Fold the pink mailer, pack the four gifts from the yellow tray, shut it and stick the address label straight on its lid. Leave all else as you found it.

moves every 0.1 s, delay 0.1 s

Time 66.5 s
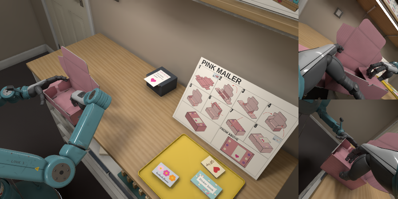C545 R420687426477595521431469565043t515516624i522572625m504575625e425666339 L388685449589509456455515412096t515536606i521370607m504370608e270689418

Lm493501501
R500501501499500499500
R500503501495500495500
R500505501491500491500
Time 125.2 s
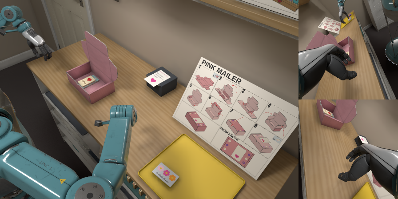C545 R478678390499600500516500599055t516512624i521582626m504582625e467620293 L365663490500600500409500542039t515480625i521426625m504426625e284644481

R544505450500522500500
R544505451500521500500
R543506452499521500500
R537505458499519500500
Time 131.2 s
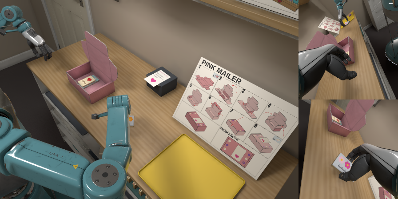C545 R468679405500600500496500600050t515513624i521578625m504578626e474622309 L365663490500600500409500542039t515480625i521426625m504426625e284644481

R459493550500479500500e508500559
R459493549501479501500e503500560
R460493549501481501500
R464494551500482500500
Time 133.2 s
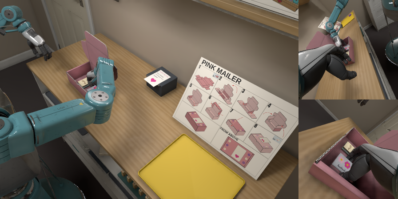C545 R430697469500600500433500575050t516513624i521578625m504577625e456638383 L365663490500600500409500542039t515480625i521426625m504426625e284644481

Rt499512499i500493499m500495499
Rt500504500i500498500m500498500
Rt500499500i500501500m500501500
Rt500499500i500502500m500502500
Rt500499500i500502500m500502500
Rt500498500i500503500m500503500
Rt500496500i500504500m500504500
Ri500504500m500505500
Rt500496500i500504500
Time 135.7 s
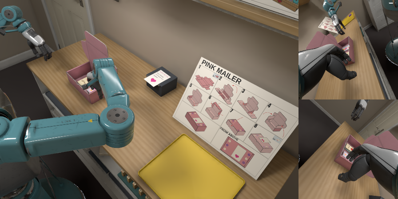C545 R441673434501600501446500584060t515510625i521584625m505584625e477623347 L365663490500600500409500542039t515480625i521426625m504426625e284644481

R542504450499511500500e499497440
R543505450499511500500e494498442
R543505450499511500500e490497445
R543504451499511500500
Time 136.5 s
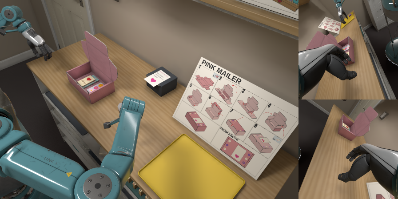C545 R477676391500600501477499597060t515510625i521584625m505584625e470621299 L365663490500600500409500542039t515480625i521426625m504426625e284644481

R543503451499511500500
R543504451499511500500
R542504451499512500500
R542504450500512500500
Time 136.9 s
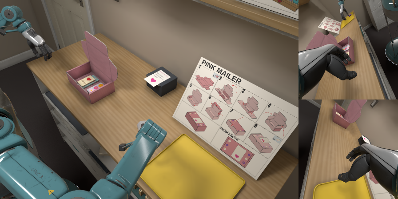C545 R495678370500600500493500600060t515510625i521584625m505584625e462619287 L365663490500600500409500542039t515480625i521426625m504426625e284644481

R542504450500511500500
R543504451499511499500
R543505451499511499500
R542504451500511500500
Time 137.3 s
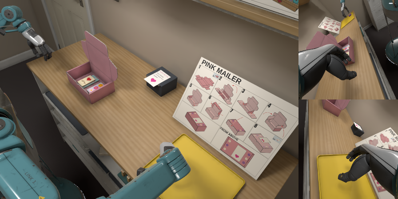C545 R514680349500600500510500600060t515510625i521584625m505584625e459617283 L365663490500600500409500542039t515480625i521426625m504426625e284644481

R541504452500511500500
R539504455499511499500
R531503464499509499500
R522502475499506500500
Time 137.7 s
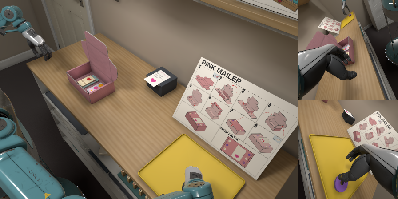C545 R531681328500600501526499597060t515510625i521584625m505584625e461619286 L365663490500600500409500542039t515480625i521426625m504426625e284644481

R512502487499503500500
R504501496
hold
hold
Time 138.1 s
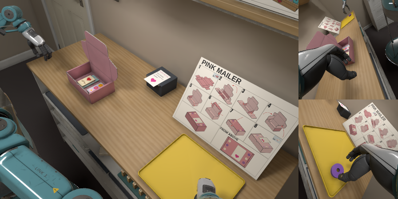C545 R537682321500600500531500595060t515510625i521584625m505584625e464621289 L365663490500600500409500542039t515480625i521426625m504426625e284644481

hold
R500512500t500497500i500503500m499503500
R500523499t500494500i500506500m499506500
R500527499t500495500
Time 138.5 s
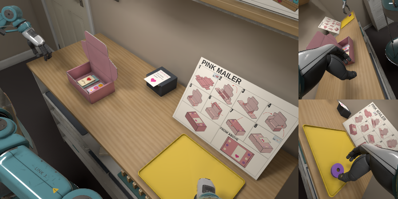C545 R537684321500600500531500595061t515509625i521584625m504585625e464621290 L365663490500600500409500542039t515480625i521426625m504426625e284644481

R500525500m500503500
R500521500
R500517500
R500510500
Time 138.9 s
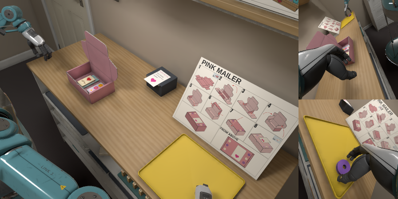C545 R537694321500600500531500595070t515504625i521590625m504590625e466625292 L365663490500600500409500542039t515480625i521426625m504426625e284644481

hold
hold
Rt500502500i500497500m500497500
Rt500504500i500495500m500495500
Ri500495500
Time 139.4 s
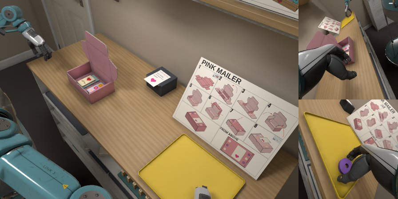C545 R537697321500600500531500595069t515505625i521588625m504588625e466626293 L365663490500600500409500542039t515480625i521426625m504426625e284644481

Rt500504500i500495500m500495500
Rt500503500i500495500m500495500
Rt500503500i500495500m500495500
Rt500504500i500495500m500495500
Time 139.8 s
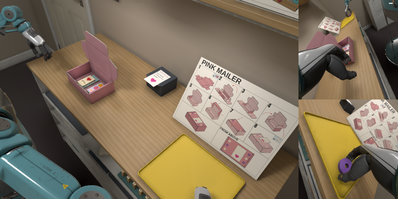C545 R537697321500600500531500595058t515509625i521582625m504582625e466626293 L365663490500600500409500542039t515480625i521426625m504426625e284644481

Ri500495500m500495500
Rt500504500i500495500m500495500
Rt500499500i500495500m500500501
Rt500505500i500498500m500499500
Rt500511499i499495499m500498499
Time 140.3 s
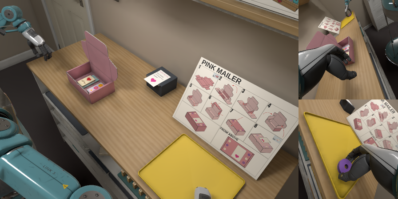C545 R537697321500600500531500595052t515510625i521577625m504578626e466626293 L365663490500600500409500542039t515480625i521426625m504426625e284644481

R500501500t501517498i499493499m500496499
Rt501515498
Rt501516498i500489499m500494499
hold
Rt501515498
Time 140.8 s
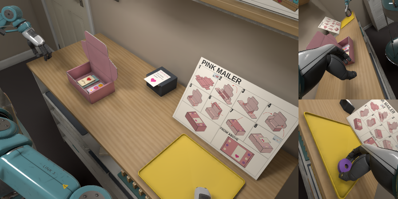C545 R537697321500600500531500595049t515513624i521577625m504578625e466626293 L365663490500600500409500542039t515480625i521426625m504426625e284644481

R500499500
R500488500
R499476502
R494475507500498500500
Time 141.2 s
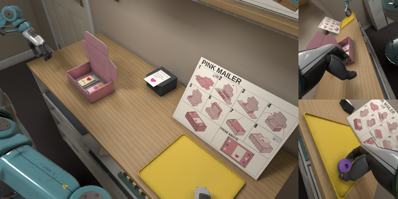C545 R537695321500600500531500595049t515513624i521577626m504577625e466625292 L365663490500600500409500542039t515480625i521426625m504426625e284644481

R487482515500496500500
R477489528500494500500
R468493539500492500500
R461494546500490500500
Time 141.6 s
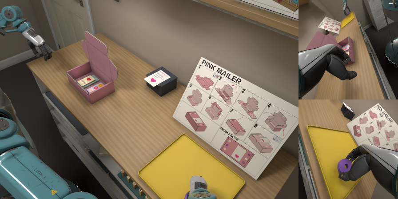C545 R532687328500600500526500597049t515513624i522577626m504577625e462621287 L365663490500600500409500542039t515480625i521426625m504426625e284644481

R459494550501489500500
R458494552501489501500
R457495552500488501500
R457494552500488500500
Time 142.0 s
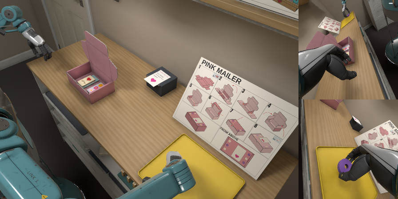C545 R514684348500600499511501599049t515513624i522577626m504577625e460618283 L365663490500600500409500542039t515480625i521426625m504426625e284644481

R457494552501489500500
R458494552501489501500
R458494551501488501500e515505520
R457494551500488500500e517506526
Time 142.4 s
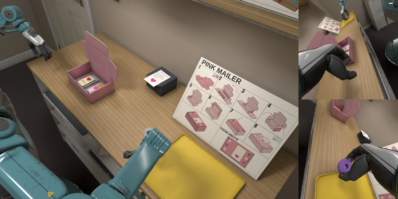C545 R496682371500600499494501600049t515513624i522577626m504577625e463621288 L365663490500600500409500542039t515480625i521426625m504426625e284644481

R457494551500489500500
R457495551500489501500
R458494552501489501500
R458494552501489500500
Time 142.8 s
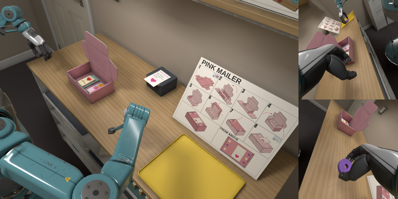C545 R478679393500600499477501597049t515513624i522577626m504577625e471624301 L365663490500600500409500542039t515480625i521426625m504426625e284644481

R458494551501489500500e514506551
R457494551500489500500e511504555
R457494551500489500500e507504559
R458494551501489500500e502504561
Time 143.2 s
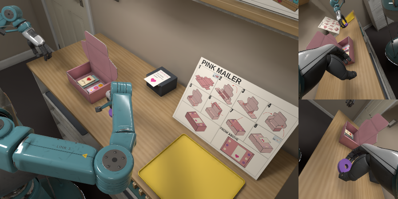C545 R459677415500600499461501592049t515513624i522577626m504577625e477627323 L365663490500600500409500542039t515480625i521426625m504426625e284644481

R459495552501489500500e497502561
R464496553501489500500
R469497554500490500500
R474498555500491500500
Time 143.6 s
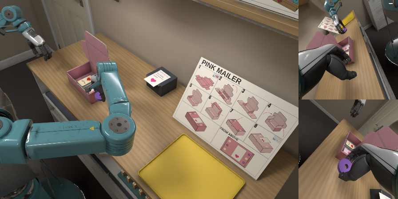C545 R442675438500600500447501585049t515513624i522577626m504577625e476628350 L365663490500600500409500542039t515480625i521426625m504426625e284644481

R479500555501492500500
R483502550501493500500
R486505542501494500500e473500541
R491514528501496500500e479504526
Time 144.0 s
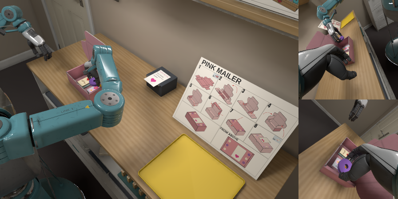C545 R432675460500600499436501577049t515513624i522577626m504577625e465630375 L365663490500600500409500542039t515480625i521426625m504426625e284644481

R496525515e486511513
R500535505e491518504
R501538502501500500500e494520500
R501531500
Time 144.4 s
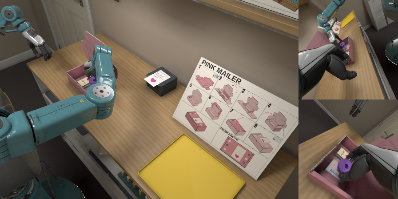C545 R429684469500600499434501575049t515513624i522577626m504577625e458633382 L365663490500600500409500542039t515480625i521426625m504426625e284644481

R501521500
R501510500
R500504500
hold
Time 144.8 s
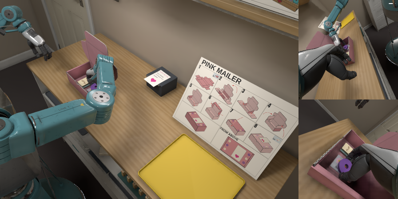C545 R430694469500600500433500575049t515513624i522577626m504577625e456639382 L365663490500600500409500542039t515480625i521426625m504426625e284644481

hold
Rt501512499i499492499m501496499
Rt500504500i500497500m500499500
Rt500499500i500501500m500501500
Rt500499500i500502500m500502500
Rt500499500i500502500m500502500
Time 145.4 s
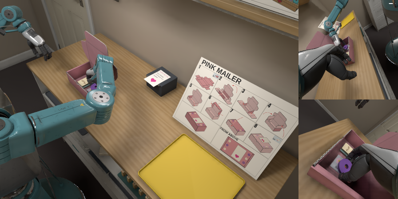C545 R430694469500600500433500575052t515511624i522577626m504578625e456639382 L365663490500600500409500542039t515480625i521426625m504426625e284644481

Rt500498500i500502500m500503500
Rt500496500i500503500m500504500
Rt500497500i500503500m500503500
Rt501500500i500504500m500503500
Rt500502500
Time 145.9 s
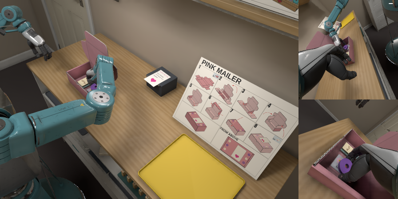C545 R430694469500600500433500575059t515508624i522581626m504582625e456639382 L365663490500600500409500542039t515480625i521426625m504426625e284644481

R500498500
R500490500
R500479500
R500467500
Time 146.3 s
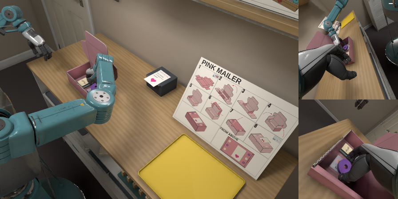C545 R430691469500600500433500575059t515510625i522583626m504583625e456638382 L365663490500600500409500542039t515480625i521426625m504426625e284644481

R500461498
R503463494500499500500
R508471488e512483490
R516481478500498500500e518488479
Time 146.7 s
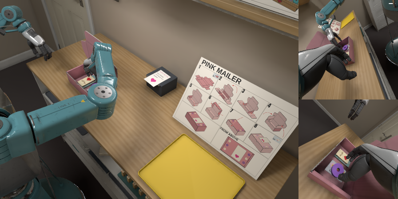C545 R430676467500600500433500574059t515510625i522584626m504583625e460631381 L365663490500600500409500542039t515480625i521426625m504426625e284644481

R523488468500497500500
R530491459499496501500
R534491453499495500500
R535490452500495500500
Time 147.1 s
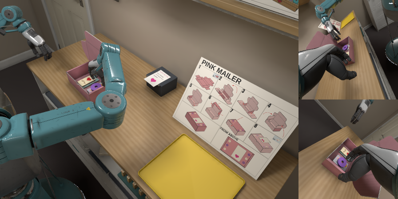C545 R441671452500600500430500571059t515510625i522584626m504583625e468628369 L365663490500600500409500542039t515480625i521426625m504426625e284644481

R535489454499495500500e516495458
R535487457499494500500e512492463
R534485461499494500500e509493468
R528488468499495501500e506495476
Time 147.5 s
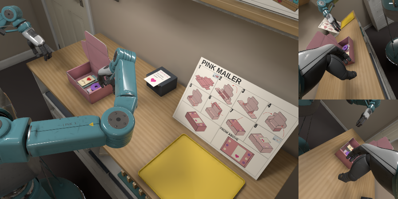C545 R456665433501600501424500565059t515510625i522584626m504583625e476627351 L365663490500600500409500542039t515480625i521426625m504426625e284644481

R520492477499496501500
R511495488
hold
hold
